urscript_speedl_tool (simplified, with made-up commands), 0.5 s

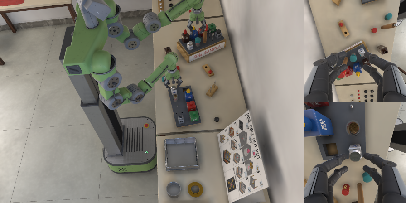R -28 1525 1191, 0 100 0, -100 0 -9, 40, tips 18 -28 147, 18 28 147, -18 28 147, -18 -27 146. L 151 1301 1465, 0 100 0, -100 0 9, 42, tips 18 29 147, 18 -29 147, -18 -29 147, -18 29 147. Base. Camera 1612, -9 82 57, 99 11 0

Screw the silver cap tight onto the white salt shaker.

right: speedl(in_tool([0.009, 0.025, 0.000, 0.00, 0.00, -1.47]), a=5)
right: rq_move(174)
right: set_thumb([0.000, 0.000, 0.000])
right: set_index([0.000, 0.000, 0.000])
right: set_middle([0.000, 0.000, 0.000])
right: set_ring([0.000, 0.000, 0.000])
left: speedl(in_tool([0.000, 0.000, 0.000, 0.00, 0.00, 0.00]), a=5)
left: rq_move(169)
left: set_thumb([0.000, 0.000, 0.000])
left: set_index([0.000, 0.000, 0.000])
left: set_middle([0.000, 0.000, 0.000])
left: set_ring([0.000, 0.000, 0.000])
set_base([0.000, 0.000, 0.000])
